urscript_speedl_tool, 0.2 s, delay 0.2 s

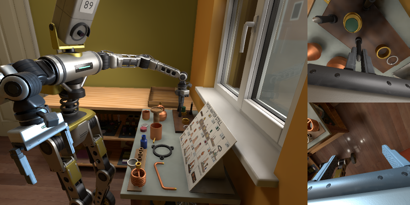R -261 317 368, 19 98 -7, -34 0 -94, 110. L 208 461 1171, 0 100 0, 44 -1 -90, 13. Base. Camera 579, 1 36 93, 100 -2 0

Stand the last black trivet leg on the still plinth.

speedl(in_tool([0.000, 0.000, 0.000, 0.00, 0.00, 0.00]), a=5) # right
rq_move(0) # right
speedl(in_tool([0.001, 0.001, 0.047, 0.01, 0.02, -0.01]), a=5) # left
rq_move(255) # left
set_base([0.000, 0.000, 0.00])
